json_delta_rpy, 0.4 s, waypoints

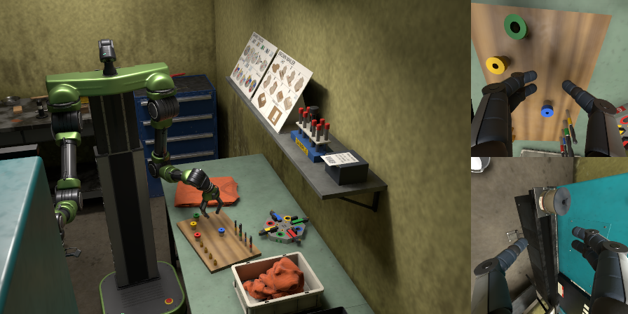R 777 -343 250, 67 -7 -74, 74 -7 67, 70, tips 0 -44 146, 12 43 147, -12 43 147. L 306 373 91, 0 1 -100, -10 100 1, 39, tips 0 29 145, 12 -28 147, -12 -27 147. Base. Camera 2133 -184 1386, -83 31 -46, 36 93 -1

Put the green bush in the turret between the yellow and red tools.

{"right": {"position": {"x": -0.1, "y": 0.2, "z": 0.0}, "rotation": {"roll": -0.1, "pitch": 0.0, "yaw": 0.0}, "grip": 0.56, "thumb": {"thumb_x": 0.0, "thumb_y": -1.0, "thumb_z": -0.1}, "index": {"index_x": 0.0, "index_y": 0.7, "index_z": 0.1}, "middle": {"middle_x": 0.0, "middle_y": 0.7, "middle_z": 0.1}}, "left": {"position": {"x": -51.3, "y": -78.3, "z": -2.7}, "rotation": {"roll": -0.7, "pitch": 0.1, "yaw": 0.0}, "thumb": {"thumb_x": 0.0, "thumb_y": 0.1, "thumb_z": 0.0}, "index": {"index_x": 0.0, "index_y": -0.1, "index_z": -0.1}, "middle": {"middle_x": 0.0, "middle_y": -0.2, "middle_z": -0.3}}}
